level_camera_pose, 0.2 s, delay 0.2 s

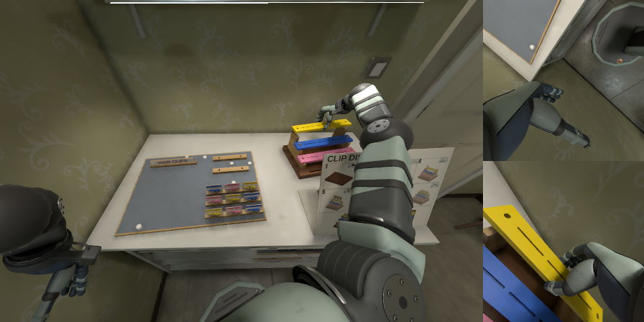R 378 439 641, -2 100 -1, -24 1 97, 40, tips 15 12 105, 18 64 106, 3 64 106, -11 76 102. L -317 380 2, -9 55 -83, 27 -79 -55, 81, tips 13 10 103, 18 -89 104, 3 -90 105, -11 -90 102. Base. Head -26 47. Camera 606, 0 73 68, 100 0 0
R595610410498600499476501597040t500500500i500500500m500500500r500500500 L421595250491555417527421445081t500500500i500500500m500500500r500500500 B500500500 E500500

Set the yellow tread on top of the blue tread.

R594610410498600499476501597025t500510499i500496499m500493499
